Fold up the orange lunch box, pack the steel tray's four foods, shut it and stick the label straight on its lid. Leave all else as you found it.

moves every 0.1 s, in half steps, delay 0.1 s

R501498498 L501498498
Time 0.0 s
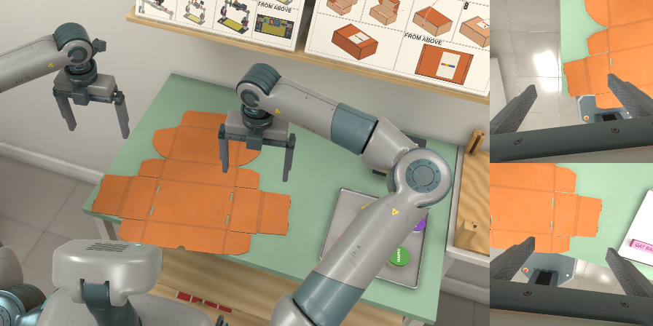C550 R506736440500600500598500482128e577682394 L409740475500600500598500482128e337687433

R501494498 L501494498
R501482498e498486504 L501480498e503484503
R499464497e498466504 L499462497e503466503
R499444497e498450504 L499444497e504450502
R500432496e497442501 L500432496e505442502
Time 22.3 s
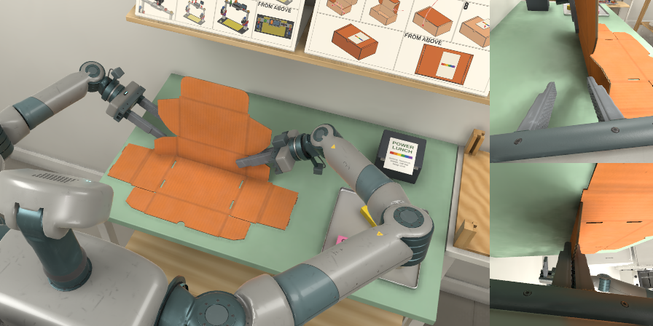C550 R496777482418554519467482407002e579722390 L447778509581544462466483407056e336747469

L538490429
L565494441
L572498455
L558498473
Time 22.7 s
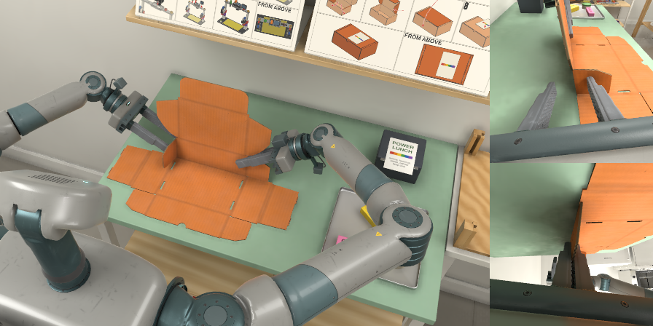C550 R496777481418555518468482407002e579722390 L451776498582545463467483407056e332747467

L536498488500500500460e527500512
L515498496500500500460
L505498498500500500460
L501498498500500500477
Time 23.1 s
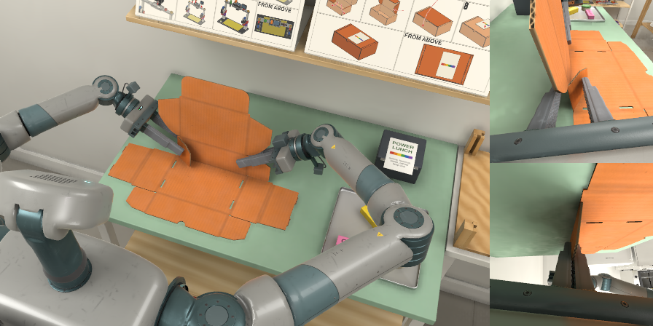C550 R496777482418554519466482408002e579722390 L459776494581545463467482407023e336747469

hold
L500498500
hold
hold
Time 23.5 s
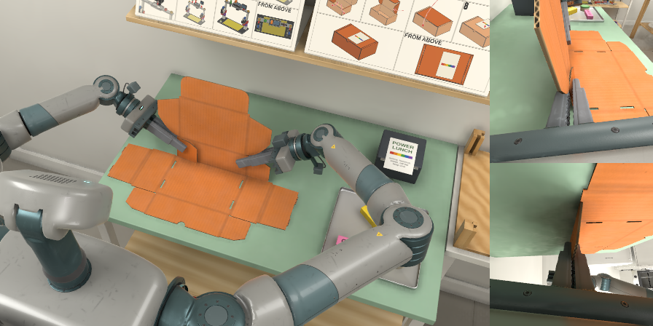C550 R496777481418554519467482407002e579722390 L459776494581544462466482408006e336747469

L500498500502496501540
L500498500502496501540
L501498498500498500533
hold
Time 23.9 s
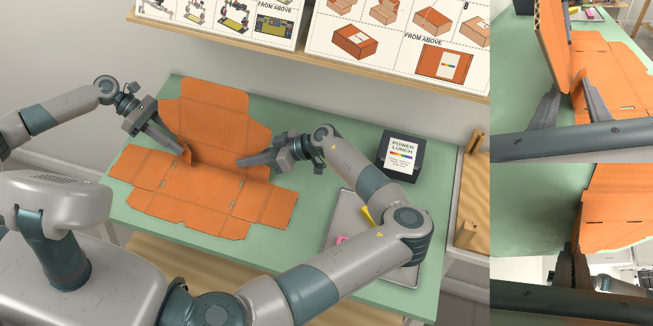C550 R496777481418554519467482407002e579722390 L459776494581545463467483407046e336747469

L501498498500500500500
hold
L477498503
L429496512
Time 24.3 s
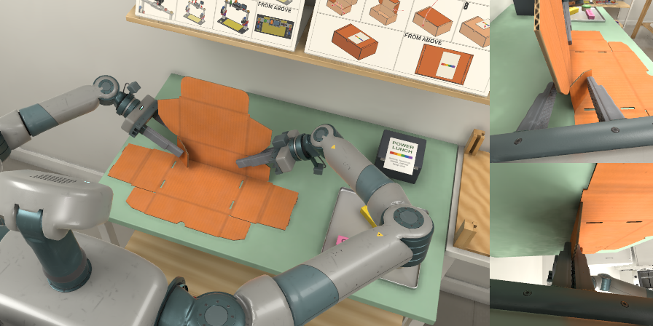C550 R496777481418554519467482407002e579722390 L459776494581545463467483407056e336747469

L395490504507500510500
L393484475519502526500e420436482
L412476437533506545500e426408489
L431470413542508558500e447390501
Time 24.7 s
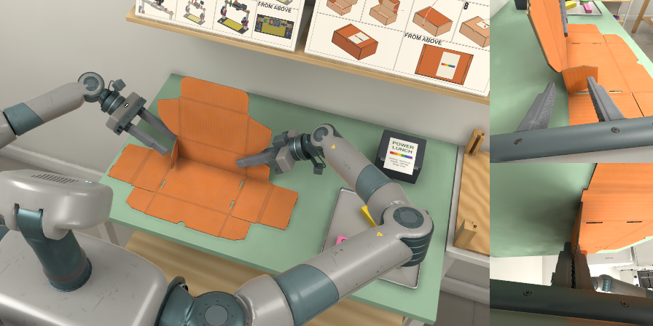C550 R496777482418555519467482407002e579722390 L447775495579550464468484407056e326744466

L450470399544508563540
L474476396543506565540
L507486396539504561533
L548498397532502556500
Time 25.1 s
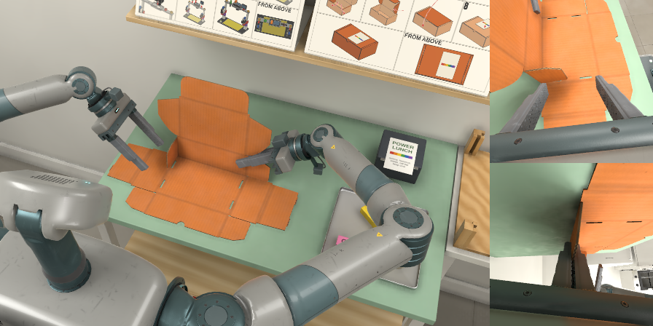C550 R496777481418554519467482407002e579722390 L438771480556579477467496406097e320727467

L578508397526502551500
L600514398521500546500
R501498498500500500500e498498504 L607518396520500544500e735452558
Re497506503 L609518397518500543500
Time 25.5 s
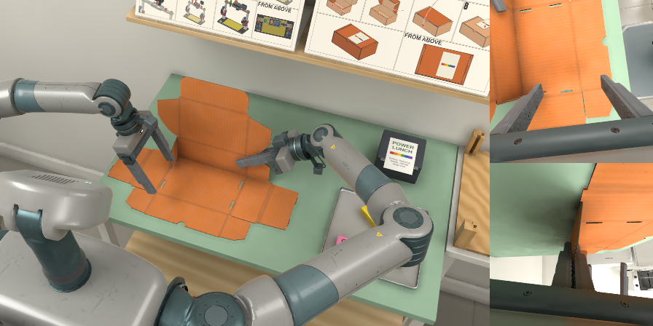C550 R496777481418555519467482407002e579722390 L448772463530595491467501406104e344717478

L603530406518500539500
L589554423516500533500
L565566448513500525500
L537550470
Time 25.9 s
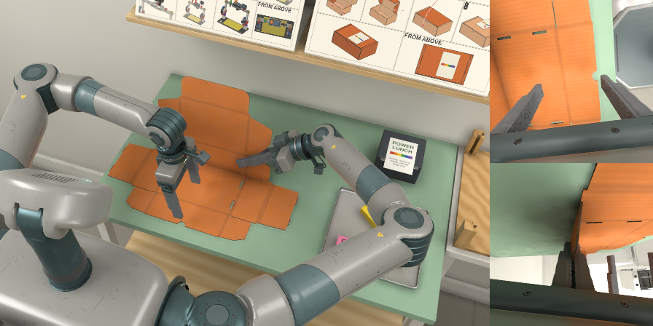C550 R496777481418554519467482407002e579723390 L465777448507600500467503406104e382711482

hold
hold
hold
hold
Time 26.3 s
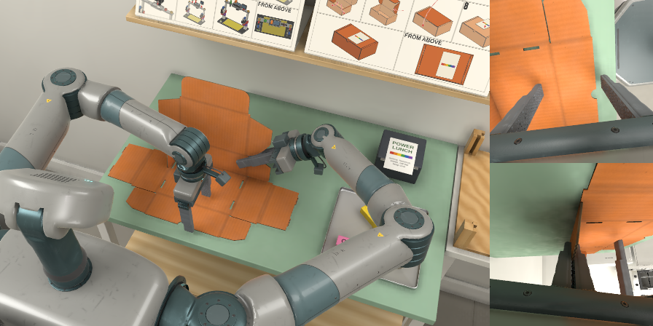C550 R496777481418554519467482407002e579723390 L470784445501600503467504406104e394713481

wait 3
L496498498
hold
hold
L497506501
L499512502
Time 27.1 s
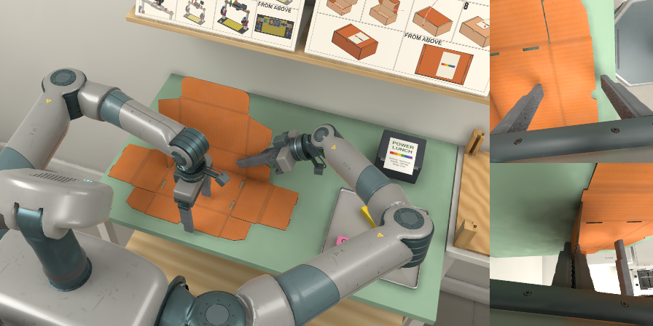C550 R496777481418554519467482407002e579723390 L470784445501600503467504406104e394713481

L498518504500502500500
L500518504
L505512518
L509506528
